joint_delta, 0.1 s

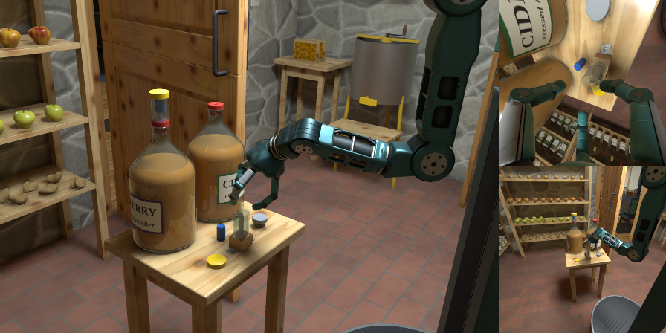R joints -5 -8 111 -39 -59 -106, 478 -26 140, 47 5 -88, -53 81 -24, 62, tips 0 -39 152, 34 20 152, -34 20 152. Torso joints 627. Base. Camera 298 989 656, 15 -91 -39, -98 -17 3

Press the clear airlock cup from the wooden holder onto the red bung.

R500498494497507506499t500500500i500500500m500500500 B500500500
